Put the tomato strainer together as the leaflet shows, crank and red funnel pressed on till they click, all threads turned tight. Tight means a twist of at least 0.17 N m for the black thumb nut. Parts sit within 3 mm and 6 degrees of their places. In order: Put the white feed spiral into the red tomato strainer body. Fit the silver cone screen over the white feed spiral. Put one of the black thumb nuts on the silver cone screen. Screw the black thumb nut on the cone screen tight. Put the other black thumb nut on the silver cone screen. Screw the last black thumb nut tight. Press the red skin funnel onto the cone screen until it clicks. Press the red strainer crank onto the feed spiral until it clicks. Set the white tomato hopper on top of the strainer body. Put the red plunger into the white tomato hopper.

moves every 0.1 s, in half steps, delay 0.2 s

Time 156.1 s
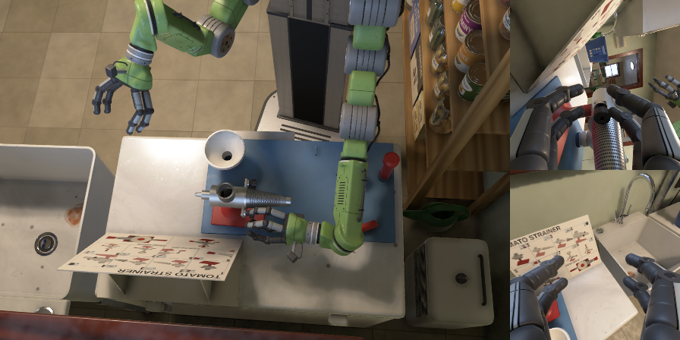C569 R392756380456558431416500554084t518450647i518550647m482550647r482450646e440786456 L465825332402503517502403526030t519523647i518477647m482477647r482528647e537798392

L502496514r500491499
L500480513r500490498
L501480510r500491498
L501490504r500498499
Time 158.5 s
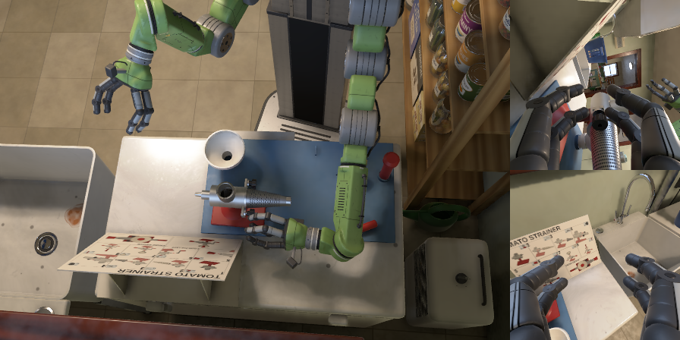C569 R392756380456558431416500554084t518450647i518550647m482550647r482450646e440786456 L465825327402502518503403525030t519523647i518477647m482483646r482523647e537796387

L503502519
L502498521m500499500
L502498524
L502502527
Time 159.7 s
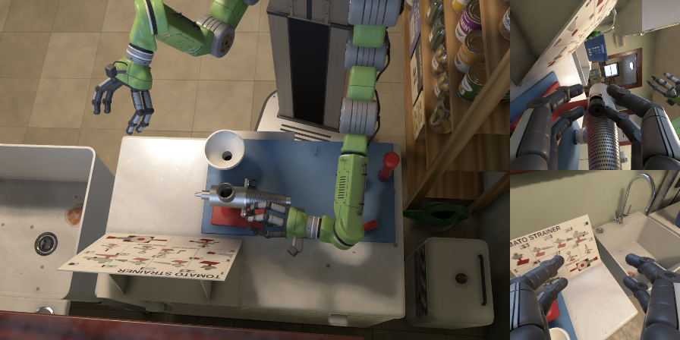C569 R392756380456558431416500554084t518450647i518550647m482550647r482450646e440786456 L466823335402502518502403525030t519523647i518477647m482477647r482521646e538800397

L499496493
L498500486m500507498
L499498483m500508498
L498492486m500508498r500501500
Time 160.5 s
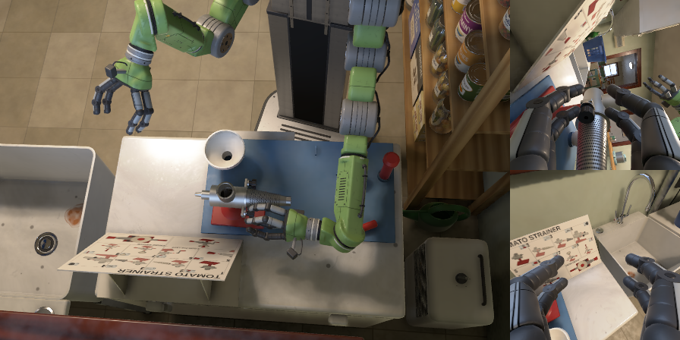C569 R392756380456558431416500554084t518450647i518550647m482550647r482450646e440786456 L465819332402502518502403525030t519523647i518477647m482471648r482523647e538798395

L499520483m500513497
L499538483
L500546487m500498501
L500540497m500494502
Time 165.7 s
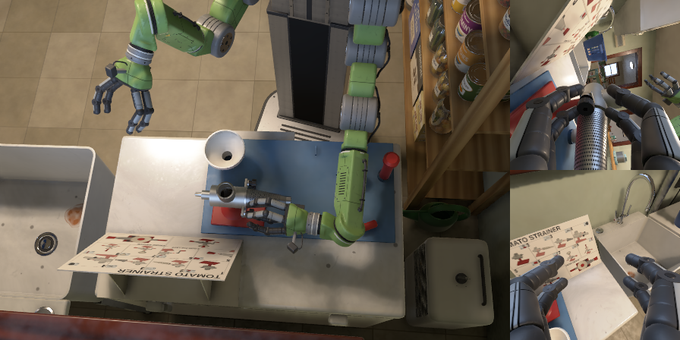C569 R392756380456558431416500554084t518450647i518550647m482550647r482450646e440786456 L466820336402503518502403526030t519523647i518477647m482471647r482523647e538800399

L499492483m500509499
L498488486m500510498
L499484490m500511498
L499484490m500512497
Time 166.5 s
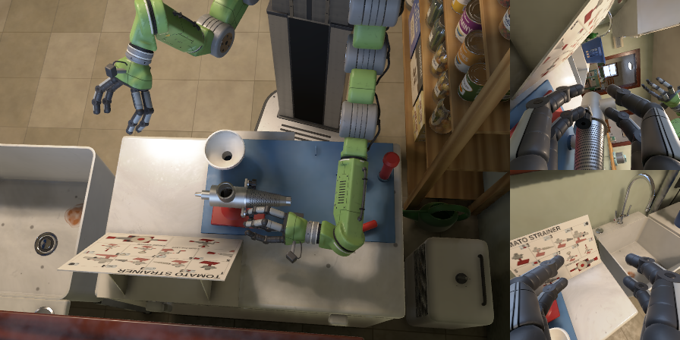C569 R392756380456558431416500554084t518450647i518550647m482550647r482450646e440786456 L465818329402501518503404526030t519523647i518477647m482481646r482523647e537797392

L500540494m500493502
L501528504e499496493
L502512514
L503500519m500498500
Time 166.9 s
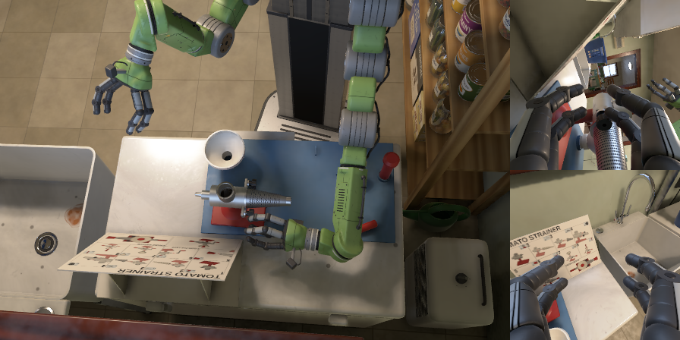C569 R392756380456558431416500554084t518450647i518550647m482550647r482450646e440786456 L465826327402501518504403525030t519523647i518477647m482480646r482523647e536796386

L502498521
L502500524r500501500
L502502527
L502506527r500496499
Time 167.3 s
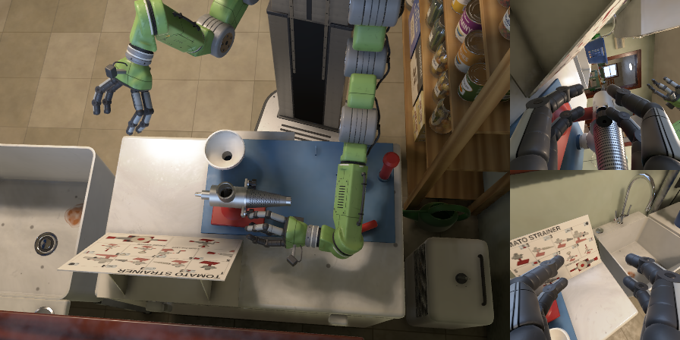C569 R392756380456558431416500554084t518450647i518550647m482550647r482450646e441786457 L465826329401501517503403525030t519523647i518477647m482477647r482525647e537796389

L501510520r500494499
L500510516r500493498
L500496513r500491498
L502480514r500490498
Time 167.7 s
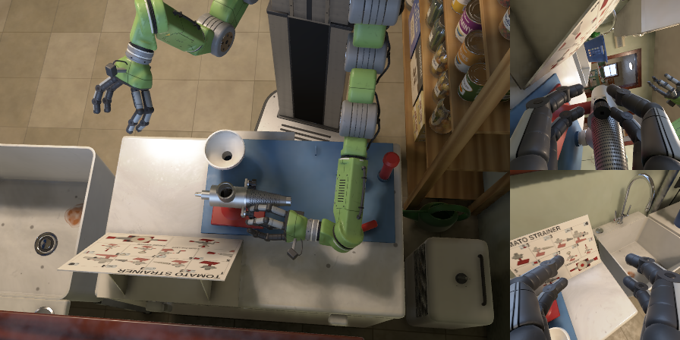C569 R392756380456558431416500554084t518450647i518550647m482550647r482450646e441786457 L465826333402501517503403526030t519523647i518477647m482477647r482529648e537798393

L502468514r500491498
L502466514r500498500
L501482504r500503501
L499496493
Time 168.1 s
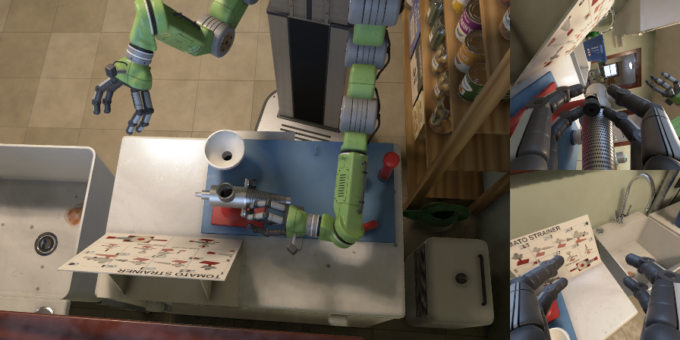C569 R392756380456558431416500554084t518450647i518550647m482550647r482450646e441786456 L466821336402502517503403526030t519523647i518477647m482476647r482519646e538799398

L498500486m500507499
L497498484m500508499
L498492486m500509499
L500488487m500510498
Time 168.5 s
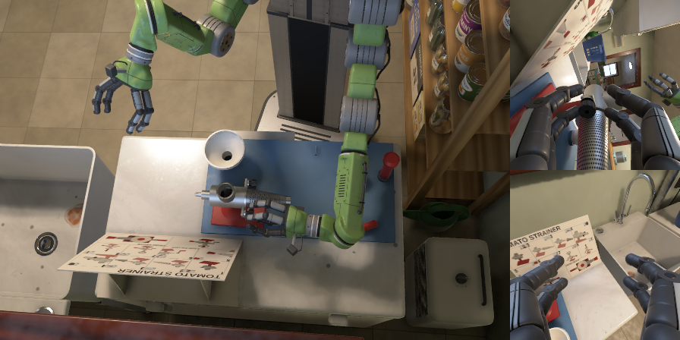C569 R392756380456558431416500554084t518450647i518550647m482550647r482450646e441786456 L465820335402502518503403526030t519523647i518477647m482472647r482522647e538798397

L499484490m500511498
L499484490m500513497
L498500486m500514497
L499520483m500513497
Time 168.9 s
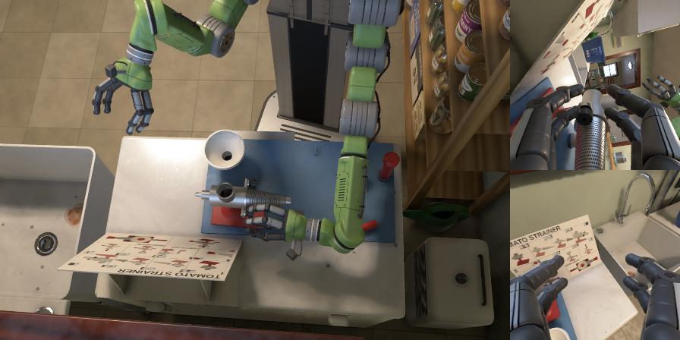C569 R392756380456558431416500554084t518450647i518550647m482550647r482450646e441786456 L465818331402502518503403526030t519523647i518477647m482471648r482522647e537797394

L500538484m500508498
L500546487m500497501
L499540496m500493502
L500526506
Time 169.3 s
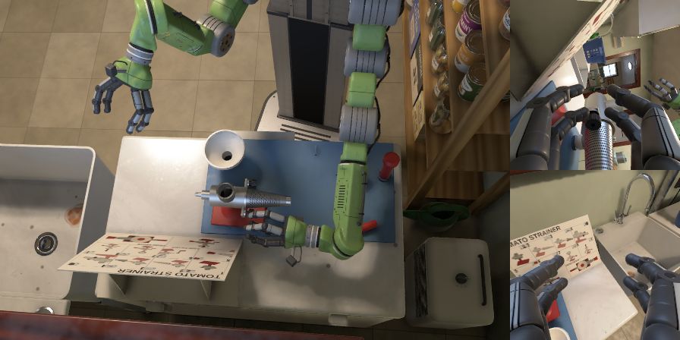C569 R392756380456558431416500554084t518450647i518550647m482550647r482450646e441786457 L465822328402501518504403526030t519523647i518477647m482485645r482522647e537795389

L502512514
L503502519m500498500
L502498521
L502500524
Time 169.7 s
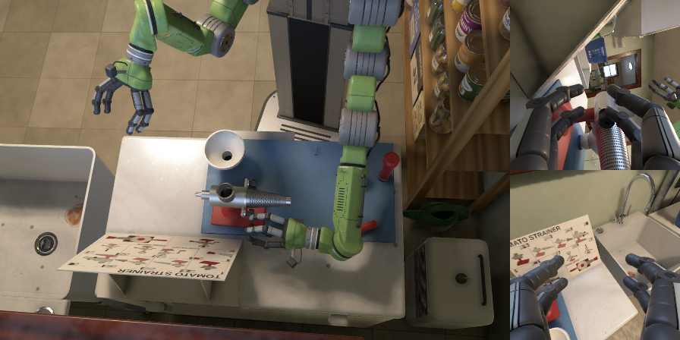C569 R392756380456558431416500554084t518450647i518550647m482550647r482450646e441786457 L465826328402501517503403526030t519523647i518477647m482478647r482522646e536795387

L502502527
L502506527
L502510521
L501512517r500493499
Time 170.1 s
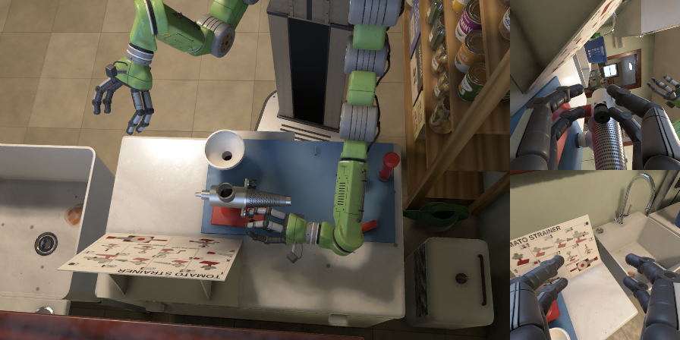C569 R392756380456558431416500554084t518450647i518550647m482550647r482450646e441786457 L465825332402501517503403525030t519523647i518477647m482477647r482528648e537797392

L500496513r500492498
L500478513r500491498
L502466514r500491498
L502468514r500498500
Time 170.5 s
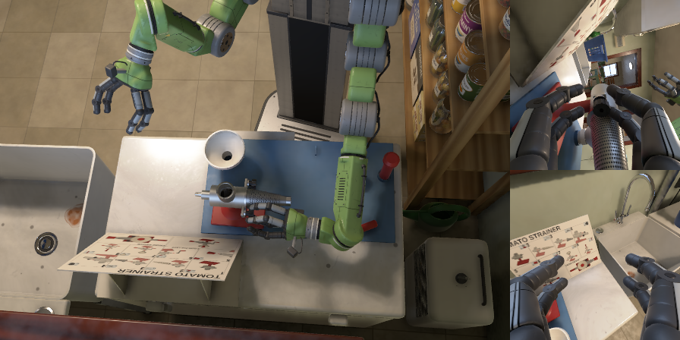C569 R392756380456558431416500554084t518450647i518550647m482550647r482450646e441786457 L465825335402502517503403526030t519523647i518477647m482477647r482524647e538799395

L502484506r500502501
L500496494
L498500486m500507499
L497498484
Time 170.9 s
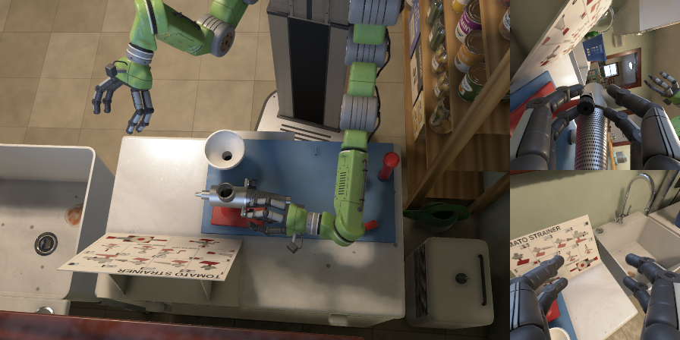C569 R392756380456558431416500554084t518450647i518550647m482550647r482450646e441786456 L466820336402502518503403526030t519523647i518477647m482472648r482521647e538799399

L498492486m500508498r500501500
L500488487m500510498
L500484487
L498484488m500512497
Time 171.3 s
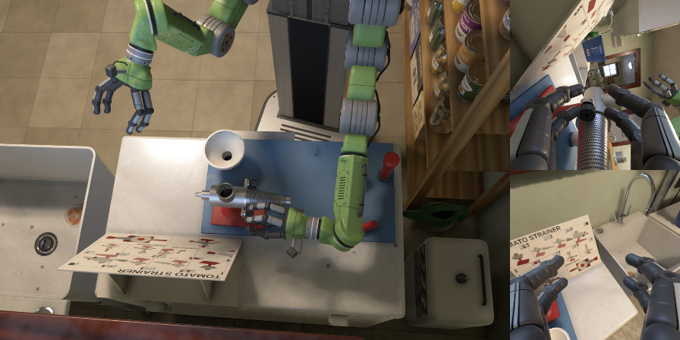C569 R392756380456558431416500554084t518450647i518550647m482550647r482450646e441786456 L465820333402502518503403526030t519523647i518477647m482471648r482522647e538798395

L500500487m500514497
L500520484m500513497
L500538484
L498546486m500498501
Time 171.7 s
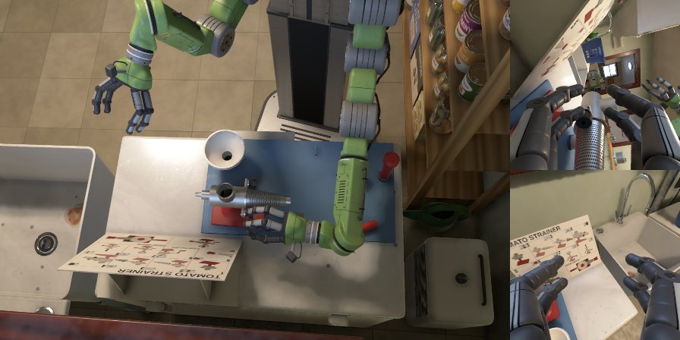C569 R392756380456558431416500554084t518450647i518550647m482550647r482450646e441786456 L465818330402501518503403526030t519523647i518477647m482481646r482523647e537796392

L499540496m500493502
L500526506
L502512514
L503502519m500498500
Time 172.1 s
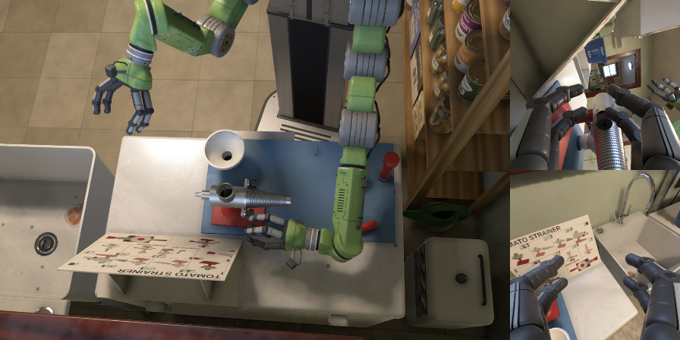C569 R392756380456558431416500554084t518450647i518550647m482550647r482450646e441786456 L465826327402501518504403525030t519523647i518477647m482480646r482523647e536795386

L502498521
L502500524
L502502527
L502506527r500496499
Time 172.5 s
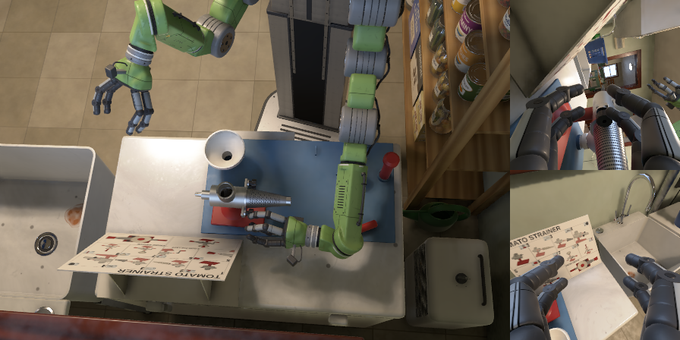C569 R392756380456558431416500554084t518450647i518550647m482550647r482450646e441786456 L465826329401501517503403525030t519523647i518477647m482478647r482525647e537796389

L502510521r500494498
L501512517r500493498
L500496513r500491498
L502480512r500490498
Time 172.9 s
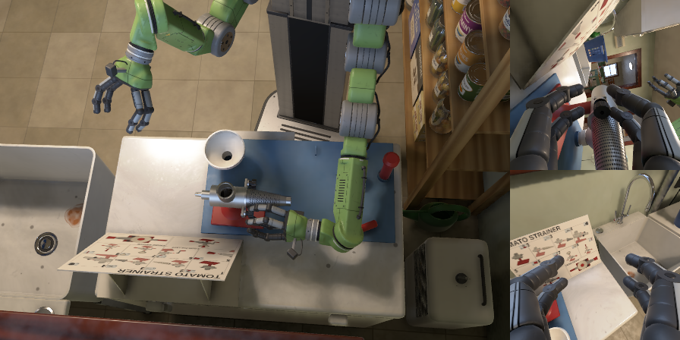C569 R392756380456558431416500554084t518450647i518550647m482550647r482450646e441786457 L465826334402501517503403526030t519523647i518477647m482477647r482529648e537798394

L502480509r500491498
Lr500498500
Lr500502501
Lr500504501
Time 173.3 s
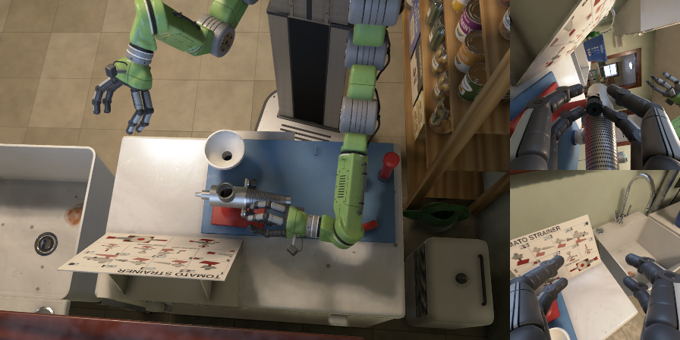C569 R392756380456558431416500554084t518450647i518550647m482550647r482450646e441786456 L466823335402502517503403526030t519523647i518477647m482477647r482519645e538799397

L501500502
L501486507500502500500
L499476511
L500484506
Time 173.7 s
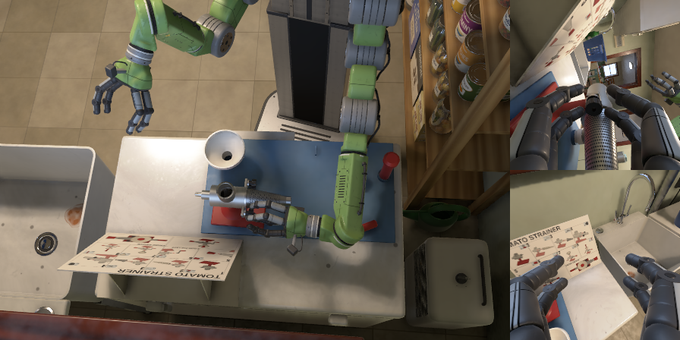C569 R392756380456558431416500554084t518450647i518550647m482550647r482450646e441786456 L466823335402501518503403526030t519523647i518477647m482477647r482522646e538799397

L498496494
L497500487500500500500m500507499
L497496484m500508499
L500492484
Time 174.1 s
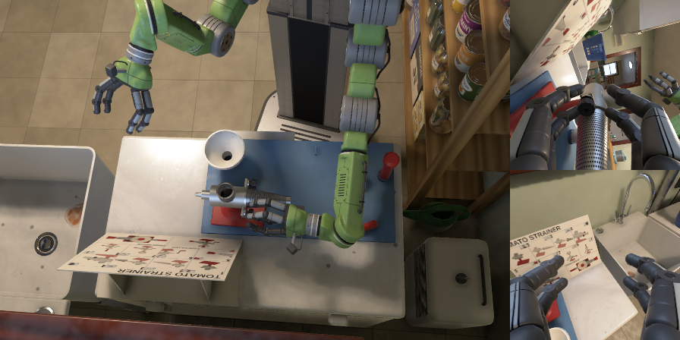C569 R392756380456558431416500554084t518450647i518550647m482550647r482450646e441786456 L465820336402502519503403525030t519523647i518477647m482472647r482523646e538799398

L500488487m500510498
L498484488m500512497
L498484488m500513497
L498498486m500514497
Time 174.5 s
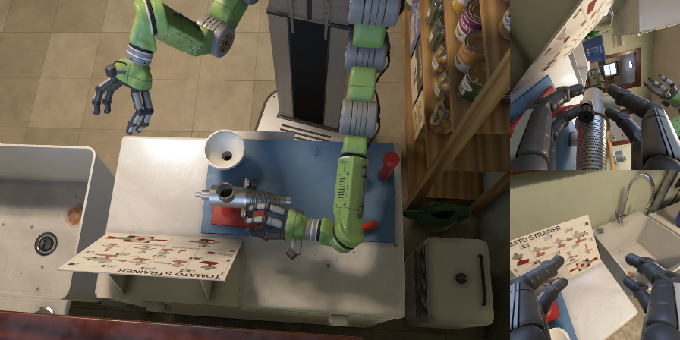C569 R392756380456558431416500554084t518450647i518550647m482550647r482450646e441786456 L465819332402502519503403525030t519523647i518477647m482471648r482523646e537797394

L500520484m500513497
L498540486
L500548487m500497501
L499540496m500493502
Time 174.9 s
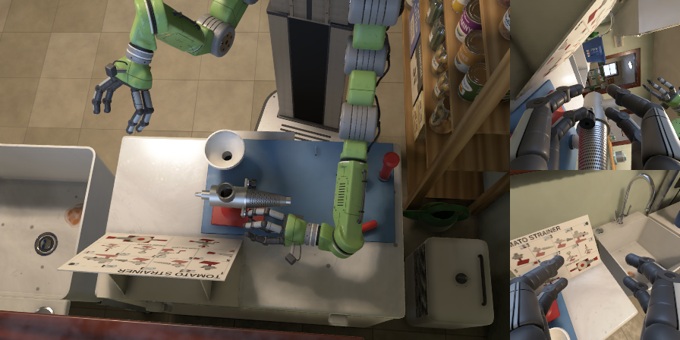C569 R392756380456558431416500554084t518450647i518550647m482550647r482450646e441786457 L465820329402502519503403526030t519523647i518477647m482484645r482523646e537795390

L501526504
L502512514m500496501
L503502519m500498500
L502498521
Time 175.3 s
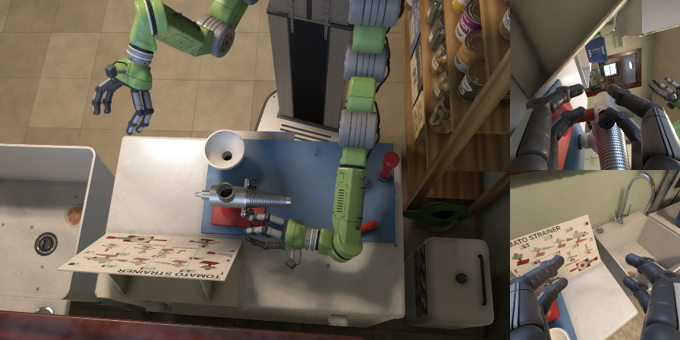C569 R392756380456558431416500554084t518450647i518550647m482550647r482450646e441786456 L465827328402502519503403525030t519523647i518477647m482479647r482523647e536795386

L502498524
L502502527
L502506527r500496499
L502510521r500494499
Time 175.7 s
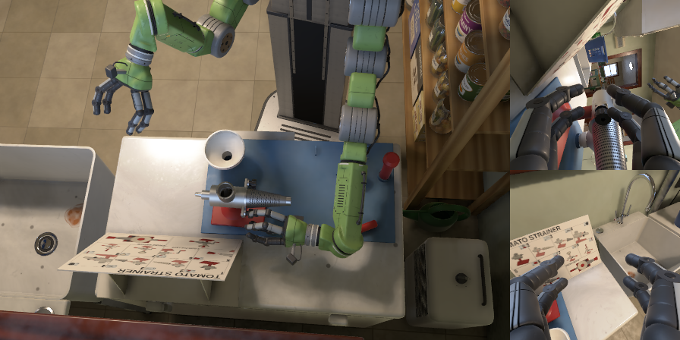C569 R392756380456558431416500554084t518450647i518550647m482550647r482450646e441786457 L465825330402502518503403525030t519523647i518477647m482477647r482527647e537797390

L500510516r500492499
L500496513r500491499
L500482513502500499500r500490498
L501484507517500499500r500490498
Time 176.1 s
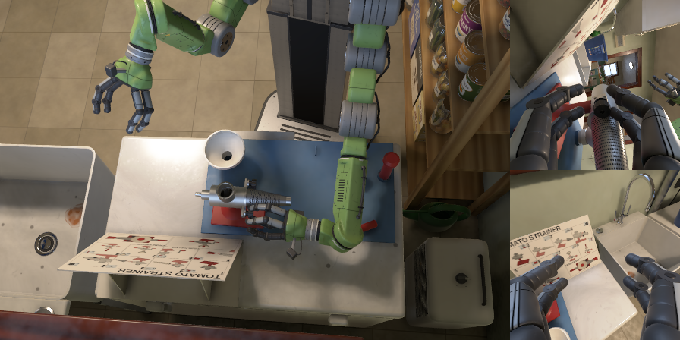C569 R392756380456558431416500554084t518450647i518550647m482550647r482450646e441786457 L465826334402502518503403525030t519523647i518477647m482477647r482528648e537798394

L500498503534500497500r500496499
L500506497543502495500r500502500
L499508496544502497500r500504501
L499508496544500497500
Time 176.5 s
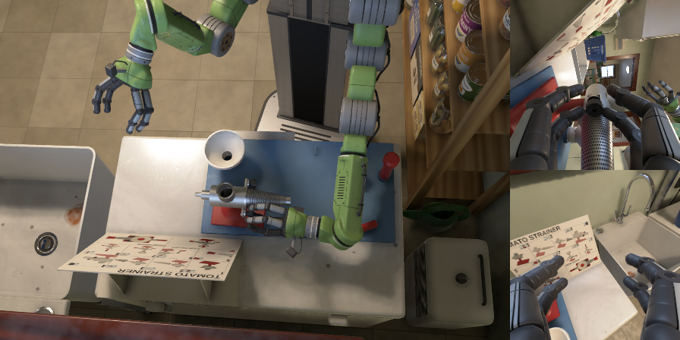C569 R392756380456558431416500554084t518450647i518550647m482550647r482450646e441786456 L465824335402501519500400505030t519523647i518477647m482477647r482519646e537797395

L499510498546500495500
L500508500545500494500e499498496
L499506498540500495500e499502498
L500504500526500497500
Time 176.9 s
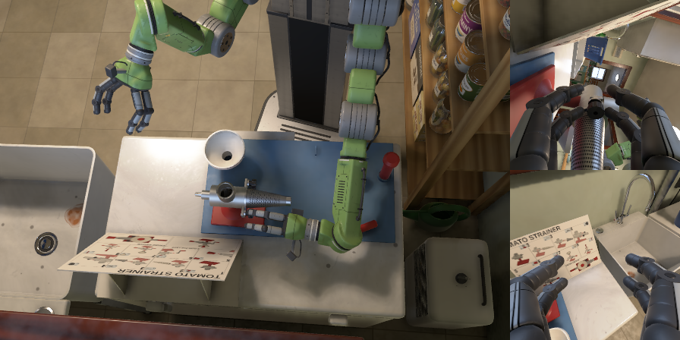C569 R392756380456558431416500554084t518450647i518550647m482550647r482450646e441786456 L465825334402497519498403476030t519523647i518477647m482477647r482522647e537796392

L500502500510500499500
hold
hold
Lt500496500i500503500m500503500r500497500
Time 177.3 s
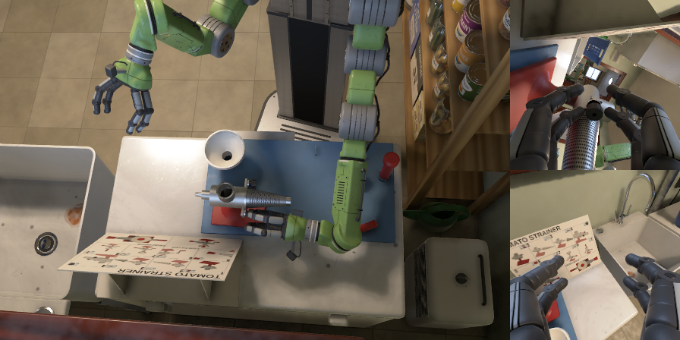C569 R392756380456558431416500554084t518450647i518550647m482550647r482450646e440786456 L465826334402496518496408461030t519523647i518477647m482477647r482522647e537796391

L503500503499498498500t500494500i500505500m500505500r500495500
Lt500494500i500505500r500495500
Lt500494500i500505500m500505500r500495500
Li500505500m500505500r500499500
Lt500497498i500504498m500505498r500494498
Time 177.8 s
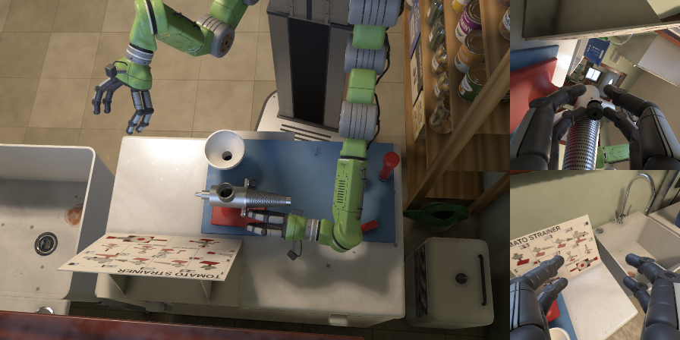C569 R392756380456558431416500554084t518450647i518550647m482550647r482450646e440786456 L465826334402497517496408461021t519518647i518481647m482481647r482519647e537797392

Lt500493496i500511495m500512495r500486494
Lt500501500i500501500m500505499r500495499
Lt500502502m500505500r500495500
Lm500506500r500494500
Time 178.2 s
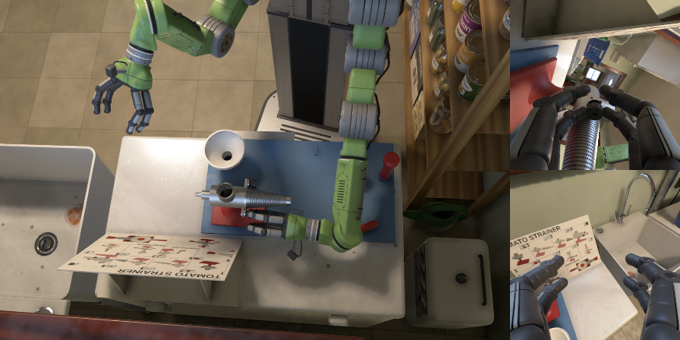C569 R392756380456558431416500554084t518450647i518550647m482550647r482450646e440786456 L465826334402497517496408461008t519512645i518488645m482482646r482518647e537797392

Lm500507499r500493499
Lm500508499
Lm500508498r500492498
Lm500509497r500491497
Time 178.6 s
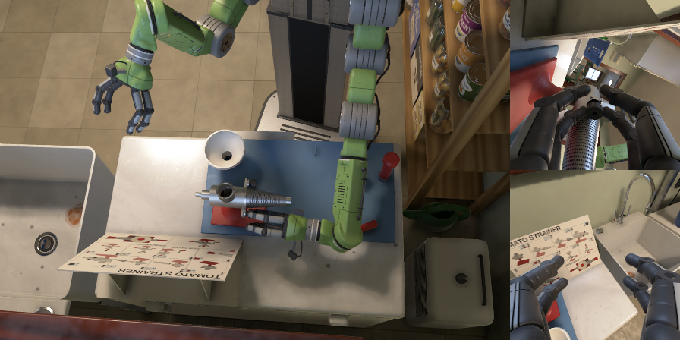C569 R392756380456558431416500554084t518450647i518550647m482550647r482450646e440786456 L465826334402497517496408461011t519514647i518486646m482482648r482518648e537797392

Lm500509497
L497500503498500501500m500510497r500490497
L498500501487500503500m500511496r500489496
L498498501474500503500
L498496501467500501500m500512496r500488496
L498496501467498501500
L498496501467498504500m500512495r500487495
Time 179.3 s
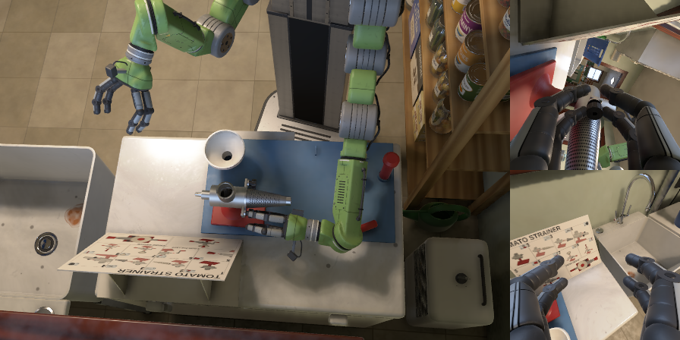C569 R392756380456558431416500554084t518450647i518550647m482550647r482450646e440786456 L465826334402497518497405470011t519514647i518486646m482483648r482517648e537797392

L498496501467500504500m500513495
L498496501466500503500r500486495
L498496501466500503500m500514495r500485495
L500496503469500503500m500515495r500485494
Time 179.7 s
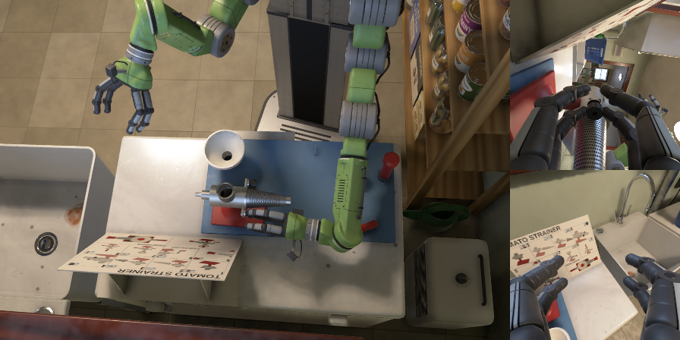C569 R392756380456558431416500554084t518450647i518550647m482550647r482450646e440786456 L465824333402499518500400493011t519514647i518486646m482483647r482517648e537798393

L500496503469500503500r500484494
L500496503467500504500m500516494
L500496503466500503500r500483494
L500496503466500503500m500517494r500483493
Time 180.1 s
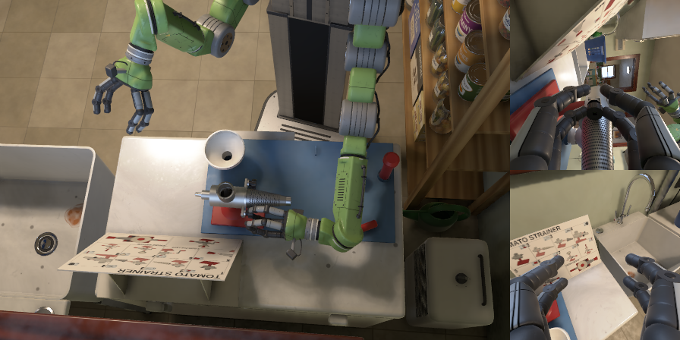C569 R392756380456558431416500554084t518450647i518550647m482550647r482450646e440786456 L465823333402502518501401517011t519514647i518486646m482483647r482517647e537799395

L500496503469500503500r500482493
L500498503481500503500m500518493r500481492
L500502503493500501500
L498502501m500519493r500480492
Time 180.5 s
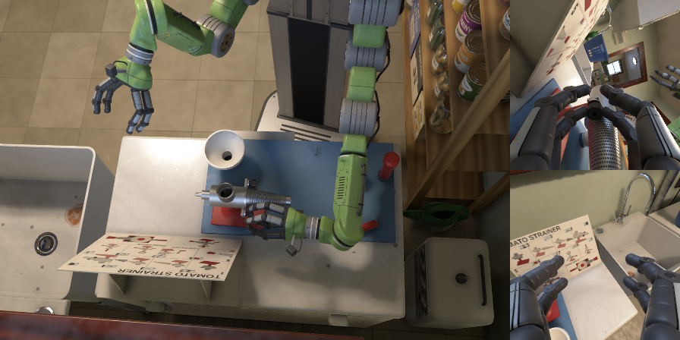C569 R392756380456558431416500554084t518450647i518550647m482550647r482450646e440786456 L465822334402504517503408539011t519514647i518486646m482483647r482517647e538800396

Lm500520492
Lt500503500i500497501m500517493r500482492
Lt500508499i500491500m500511493r500488492
Lt500509499i500491500m500509493r500490493
Lt500506500m500508494r500491494
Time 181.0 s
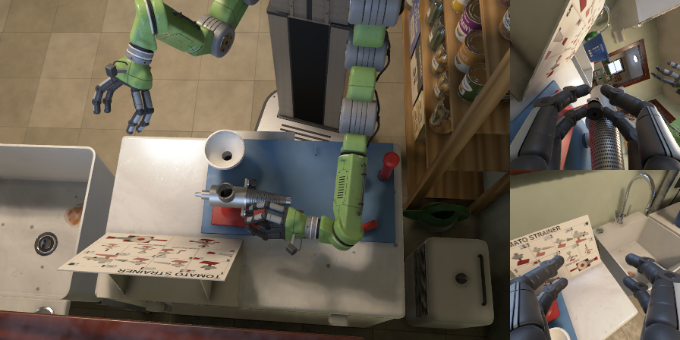C569 R392756380456558431416500554084t518450647i518550647m482550647r482450646e440786456 L465822334402504517504409542018t519517647i518483647m482483647r482518647e538800397

Lm500506495r500492495
Lm500505497r500493496
Lm500505498r500494497
L506502500503500500500m500504499r500495498
L506504500513500500500m500503500r500496499
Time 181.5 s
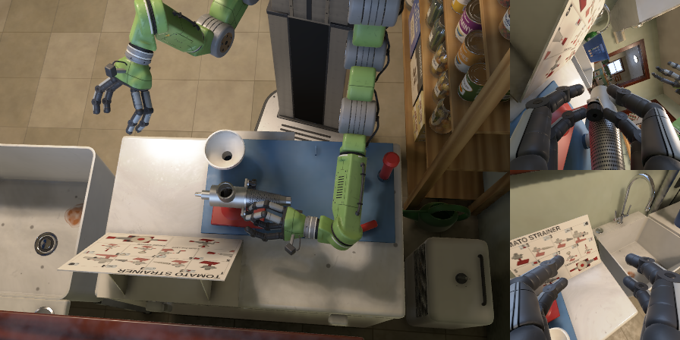C569 R391756380456558431416500554084t518450647i518550647m482550647r482450646e440786456 L464822334402504517504409542030t519523647i518477646m482482644r482518644e537800397

L504506499530500498500m500502500r500497500
L503508500546500495500m500501500
L502510499556500495500m500500501r500498500
L502512499560500494500m500499501r500499500
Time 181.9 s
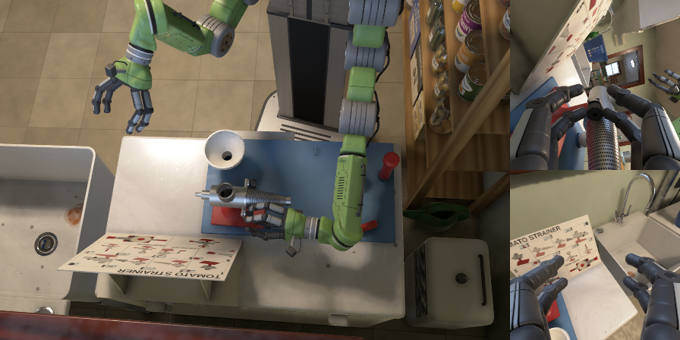C569 R392756380456558431416500554084t518450647i518550647m482550647r482450646e440786456 L465823334402502517502403523030t519523647i518477646m482482645r482519645e537799395

L501512502563500494500m500498501r500500501
L500510503560500494500m500497501r500501501
L500508503550500494500m500497501r500501501
L500506503539500496500m500497501r500501501
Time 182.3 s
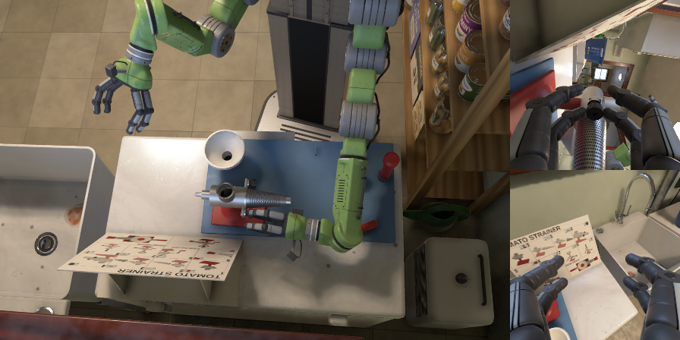C569 R392756380456558431416500554084t518450647i518550647m482550647r482450646e440786456 L465825333402498518499401483030t519523647i518477646m482480646r482520646e537798393

L501504502520500499500r500503500
Lr500503500
L501502502500500500500
hold
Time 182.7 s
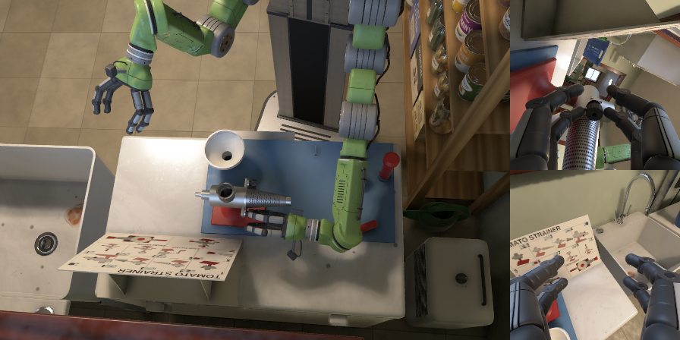C569 R392756380456558431416500554084t518450647i518550647m482550647r482450646e440786456 L465826334402496517497408461030t519523647i518477646m482477647r482523646e537797392

L500500503t500497500i500502500m500503500r500498500
L500500503t500495500i500505500m500505500r500496500
Lt500495500m500505500r500496500
Lt500495500i500505500m500505500r500496500
Lt500495500i500505500m500505500r500496500
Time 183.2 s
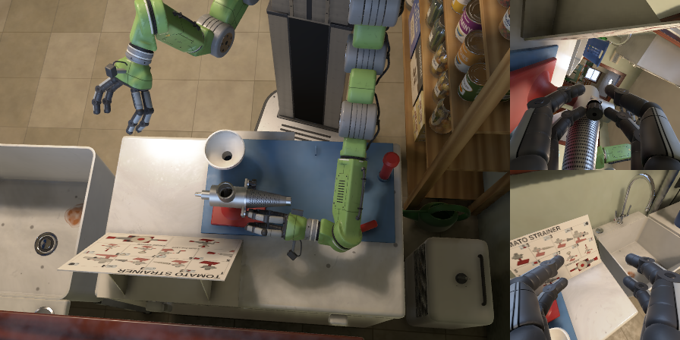C569 R392756380456558431416500554084t518450647i518550647m482550647r482450646e440786456 L465826334402497517496408461024t519520647i518480646m482480647r482521646e537797392

Li500504500m500501500r500499500
Lt500495498i500508497m500510496r500491497
Lt500489494i500517492m500521491r500481492
Lt500486493i500520490m500525488r500476489
